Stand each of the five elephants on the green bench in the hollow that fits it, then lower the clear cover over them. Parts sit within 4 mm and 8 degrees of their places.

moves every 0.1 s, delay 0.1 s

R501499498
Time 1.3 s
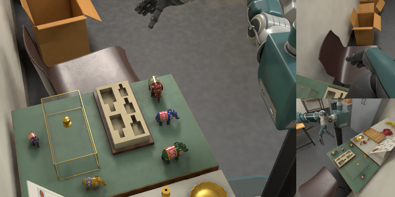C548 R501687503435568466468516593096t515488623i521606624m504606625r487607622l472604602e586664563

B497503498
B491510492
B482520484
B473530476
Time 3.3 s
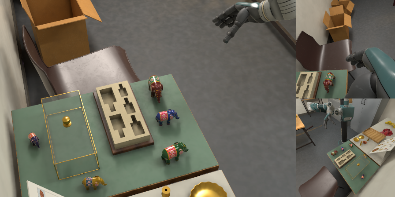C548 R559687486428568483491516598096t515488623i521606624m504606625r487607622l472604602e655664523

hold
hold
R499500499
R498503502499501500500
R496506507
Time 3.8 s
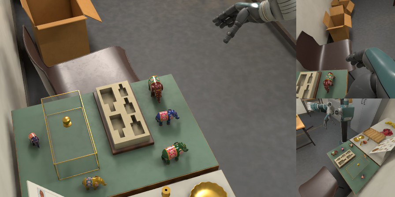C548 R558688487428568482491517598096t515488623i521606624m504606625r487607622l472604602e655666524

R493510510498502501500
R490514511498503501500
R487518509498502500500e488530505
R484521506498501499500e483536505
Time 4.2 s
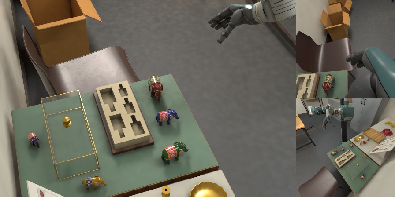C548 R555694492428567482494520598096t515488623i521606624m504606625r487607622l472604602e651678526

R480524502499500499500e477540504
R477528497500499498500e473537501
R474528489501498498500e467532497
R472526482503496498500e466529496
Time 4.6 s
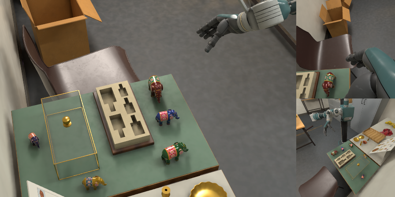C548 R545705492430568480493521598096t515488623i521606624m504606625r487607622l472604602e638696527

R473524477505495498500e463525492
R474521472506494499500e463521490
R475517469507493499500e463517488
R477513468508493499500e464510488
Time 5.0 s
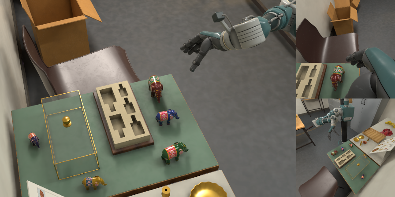C548 R533715482433572480484513598096t515488623i521606624m504606625r487607622l472604602e620705523

R481509469508493500500e468507487
R485506473507494501500e474505488
R489504478506495501500e480502490
R492501483504497501500e485500493
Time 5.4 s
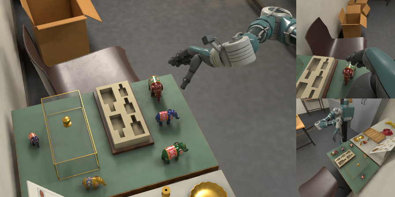C548 R525718471435574482476502597096t515488623i521606624m504606625r487607622l472604602e608708517

R496500489503498500500
hold
hold
hold
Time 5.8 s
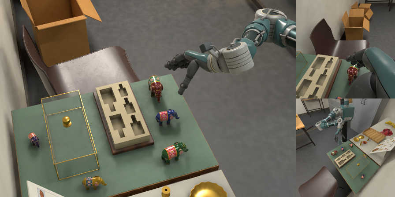C548 R524718468436575483474500597096t515488623i521606624m504606625r487607622l472604602e605708516

hold
hold
R501499498
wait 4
Ri501500500r500492501l500499501
Ri502500500m501500500r500462496l502480507
Ri502500500m502500500r502437471l505448498
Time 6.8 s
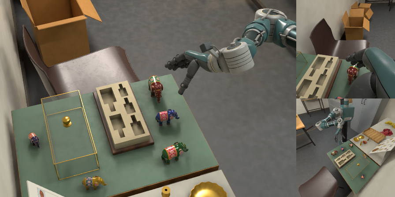C548 R524718468436575483474500597096t515488623i522605624m504606625r487601622l472603603e605708516

Rm502500500r502447450l507438471
Rr502475452l505460452
Rr501496474l502487464
Rl500500483
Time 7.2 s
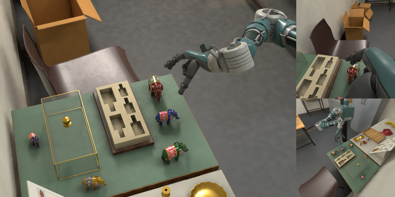C548 R524718468436575483474500597096t515488623i523606624m506606625r490540571l479538569e605708516

Rr500500498
R502505498500501501500t500505501i500491501m500494500r500500498l500501497
R504515498500502501500t500511501i500486501m500489500
R506528498499503502500t500511501i501486500m500488500
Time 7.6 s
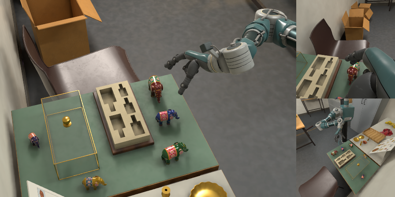C548 R524720468435574484475500597095t515491624i523599625m506603625r490540566l478539560e605709516

R508538499499505502500t500513500i501489500m500488500
R509544499500506502500t500512500i500488500m500488500e510517499
R509546498500506503500t500512500i500488500m500488500e510517498
R508541498499505502500t500512500i500495500m500488500e509516497
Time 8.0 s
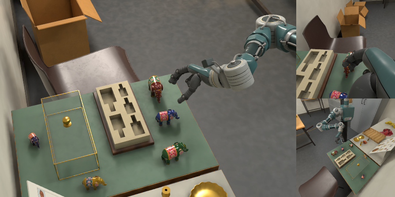C548 R527737468432572488482500598063t515507624i524583625m506587625r490540566l478539560e609717515

R507533498499504501500t500504500i500496500m500495500e507514497
R505521499500503501500t500503500m500496500e504509498
R503509499t499500500i500499500m500499500
Rt500508499i500496499m500495499r500501499l501500499
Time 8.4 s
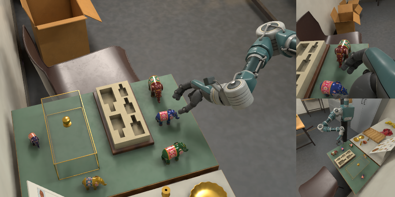C548 R529749468430571491488500599048t515514624i524577625m506578625r490540566l478539560e611721514

Rt500501500i500499500m500499500r500501500l501500500
Rt501506500i500497500m500497500r500500499l501500499
R497502498t500498500i500502500m500501500r500500501l500500501
R490506497500499500500t500499500
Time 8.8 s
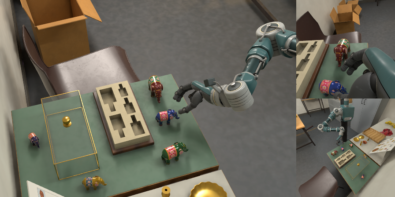C548 R529749468430571491488500599041t515519624i524575625m506575625r490540565l479539559e611721514

R486511496i500502500
R485513496501499500500
R487514496
R490514498500499500500
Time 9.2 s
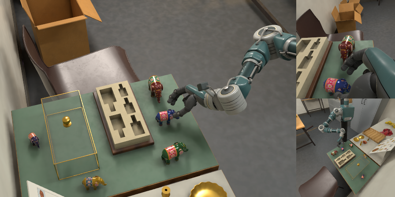C548 R522754467430571491486500599044t515517624i524577625m506576625r490540566l479539560e608724511

R494514498
R497512498
R499508498
hold
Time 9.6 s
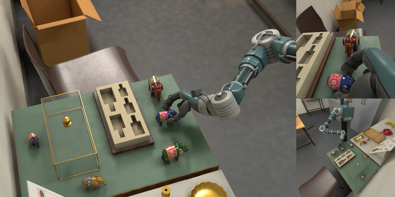C548 R520760467430571490485500599044t515517624i524577625m506576625r490540566l479539560e608727509

hold
Rt500503500i500498500m500498500
Rt500508500i500492500m500492500
Rt500512500i500489500m500489500
R500500499t500510500i500489500m500489500
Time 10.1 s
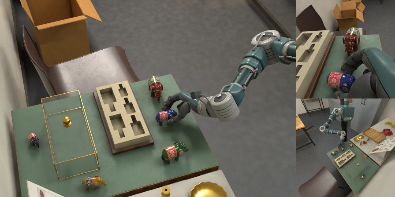C548 R520761467430571490486500599035t515522624i524572625m506572625r490540566l479539560e608727509

Rt500503500i500499500m500499500r500500499l500500499
R501500499t501508498i499500499m500499498r500500497l500500497
Rt501513496i499498498m500496497l501500497
Ri499496499r500500497
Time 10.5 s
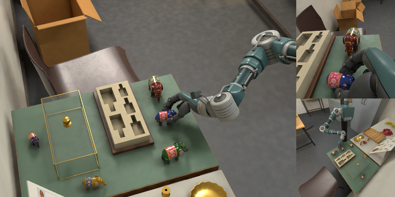C548 R520761467430571490486500599027t515527624i523569625m506569625r490540564l478539558e608727509

Rt500512497i499493499m500492498r500500497l501501497
Rt500511497
Rr500500497l500500498
Rr500500497l500500498
hold
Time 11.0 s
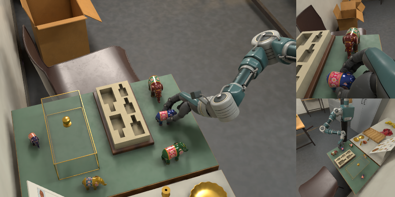C548 R520761467430571490486500599026t515527624i523568625m506568625r490540560l479540555e608727509

Ri500494499r500501497l500501498
hold
R501498499
R500490499500499500500r500501499l500501499e498493503
R499482499500498501500e498489505
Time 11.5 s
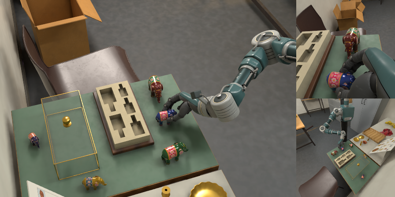C548 R519759467430571489485500599026t515527624i524567625m506568625r490541557l478541552e607726510

R497481498500493501500
R495483497500487501500t501512497r499501499
R492486497500484501500
R491488497500482501500
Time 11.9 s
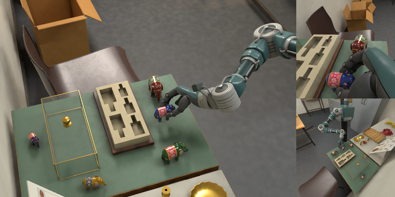C548 R517752465432570478469500595026t515527624i524567625m506568625r490542556l478542551e610720514

R490490496500481501500
R491491496500481501500
R491490496500481501500
R490490496499481501500
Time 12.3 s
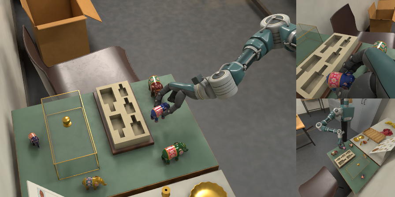C548 R513749463440569460444499583026t515527624i524567625m506568625r490542556l478542551e615714518

R490491496499480501500
R490493497500480500500
R490494496500481500500e501485505
R490495495499481501500
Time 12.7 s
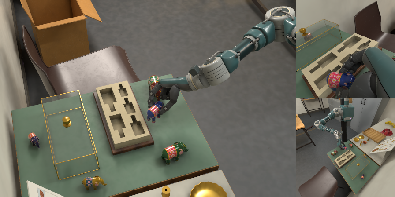C548 R509745461454569444423500563026t515527624i524567625m506568625r490542556l478542551e617708521

R489495495499481501500
R490496496499481500500
R490497496499482500500
R490497496499483501500
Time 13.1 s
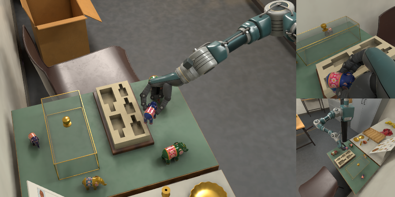C548 R504744459471567432408500540025t515527624i524567625m506568625r490542556l478542551e613703521

R490497495500483501500e486496495
R490496495500483501500e487506493
R490497494499482500500
R490497494499481500500
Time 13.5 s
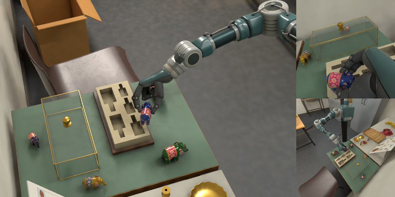C548 R500743458488567426401500515025t515527624i524567625m506568625r490542556l478542551e607704518

R490496493499481500500
R490496493499481501500
R490496493499482501500
R491497494499483500500
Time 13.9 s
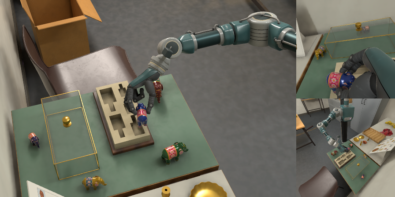C548 R496741456509565425401499487026t515527624i524567625m506568625r490542556l478542551e596710510

R493496495500486500500
R495497496500489500500
R497498497500493500500
hold
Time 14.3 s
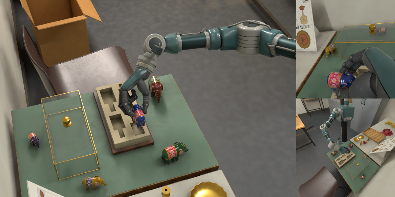C548 R493741454522565427404499471026t515527624i524567625m506568625r490542556l478542551e587711503

hold
hold
hold
R501506500502501501500
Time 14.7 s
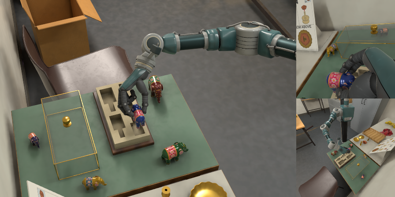C548 R493740454522565427404499470026t515527624i524567625m506568625r490542556l478542551e587711503

R502513501503501502500
R502515501502501501500
R501511501501501501500
R501506500
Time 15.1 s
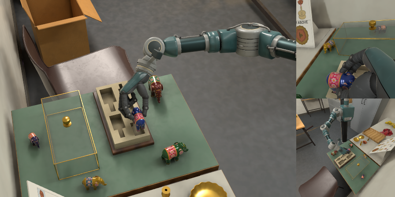C548 R493746455520567429404498472026t515527624i524567625m506568625r490542556l478542551e588713503

R502502499
hold
R501499499501500500500
hold
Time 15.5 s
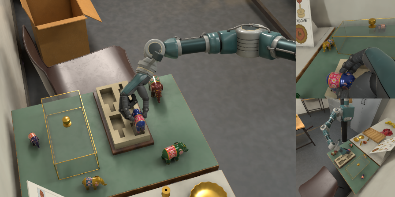C548 R494747455519568429404498472026t515527624i524567625m506568625r490542556l478542551e589713503

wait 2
R501500498
R502502498499501501500
R502505499
R501505500
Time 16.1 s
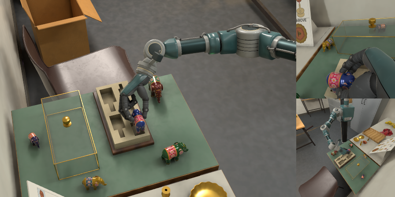C548 R494748455518567428404497473026t515527624i524567625m506568625r490542556l478542551e589714503

R501505498
R502506499
R501506500
R501499499
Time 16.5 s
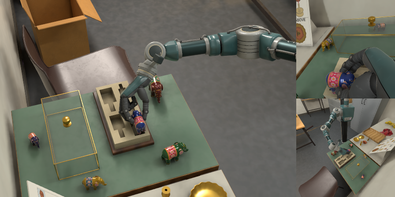C548 R493750455518567428404497473024t516528624i524568625m506567625r490542556l478542551e589715503

Rt499510498i499492498m499494498
hold
R502499499
hold
